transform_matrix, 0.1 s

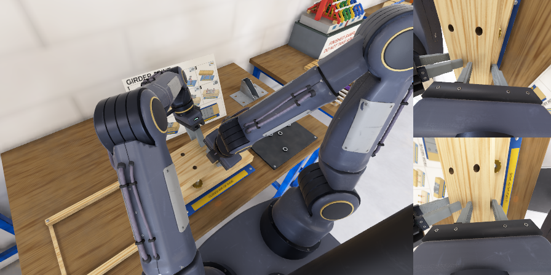R 354 -93 175, 40 -9 -91, -92 -11 -39, 45. L 441 -86 180, -38 -13 -92, 92 2 -38, 45. Base. Camera 43 192 760, 51 -41 -76, -59 -80 3
right matrix: 0.063 -0.916 0.397 0.354 -0.990 -0.107 -0.090 -0.093 0.125 -0.388 -0.913 0.175; gripper: 0.045
left matrix: -0.065 0.924 -0.378 0.441 0.991 0.015 -0.135 -0.086 -0.119 -0.383 -0.916 0.180; gripper: 0.045
base: 0.000 0.000 0.000

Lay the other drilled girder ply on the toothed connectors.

right matrix: 0.007 -0.908 0.419 0.360 -0.992 -0.058 -0.108 -0.106 0.123 -0.415 -0.901 0.167; gripper: 0.042
left matrix: -0.009 0.908 -0.419 0.429 0.992 -0.045 -0.119 -0.105 -0.127 -0.416 -0.900 0.168; gripper: 0.042
